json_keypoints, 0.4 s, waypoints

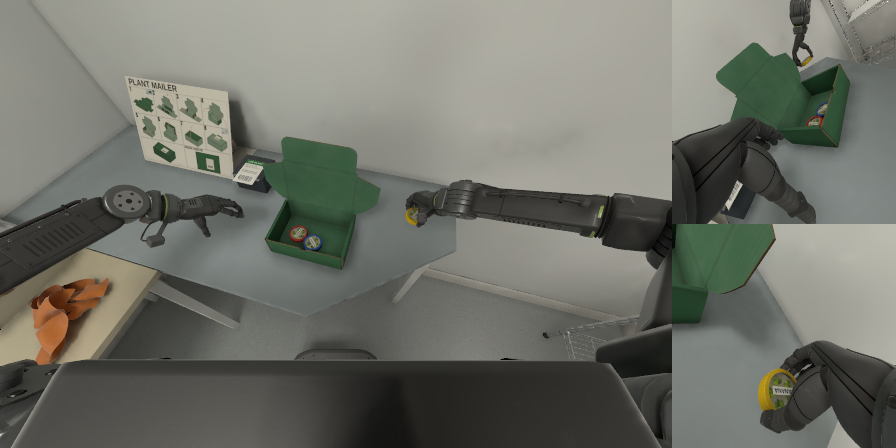R 522 -235 93, 0 0 -100, 97 24 0, 52, tips 13 6 104, 18 71 105, 3 72 105, -10 68 102, -23 68 92. L 458 300 140, 10 -15 -98, -54 82 -18, 81, tips 12 10 103, 18 -89 104, 3 -90 105, -11 -90 102, -23 -88 86. Base. Head 0 56. Camera 124 0 638, 56 0 -83, 0 -100 0
{"right": {"points": [522.2, -234.2, 213.5, 486.6, -243.5, 93.6, 556.9, -226.1, 93.3], "thumb": [12.9, 6.5, 104.1], "index": [17.7, 70.6, 105.2], "middle": [3.4, 72.4, 105.5], "ring": [-10.2, 67.5, 102.4], "little": [-23.1, 67.8, 91.7]}, "left": {"points": [445.7, 317.9, 258.5, 430.8, 341.5, 131.4, 485.2, 258.9, 149.4], "thumb": [12.4, 10.3, 103.3], "index": [17.6, -88.7, 104.4], "middle": [3.3, -89.7, 105.0], "ring": [-10.8, -90.5, 102.4], "little": [-23.1, -88.1, 85.6]}, "base": [0.0, 0.0, 0.000], "head": [0.001, 0.977]}

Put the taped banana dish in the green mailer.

{"right": {"points": [442.4, -126.4, 229.1, 414.4, -132.3, 109.1, 470.2, -119.2, 109.1], "thumb": [12.4, 14.7, 103.6], "index": [17.5, 67.1, 105.1], "middle": [3.6, 69.2, 104.8], "ring": [-9.8, 65.8, 102.3], "little": [-23.0, 68.1, 91.6]}, "left": {"points": [445.9, 317.9, 258.3, 431.1, 341.3, 131.3, 485.3, 259.1, 149.3], "thumb": [12.6, 10.4, 103.4], "index": [17.5, -88.8, 104.3], "middle": [3.3, -89.0, 105.5], "ring": [-10.4, -89.6, 102.4], "little": [-23.0, -87.2, 85.9]}}
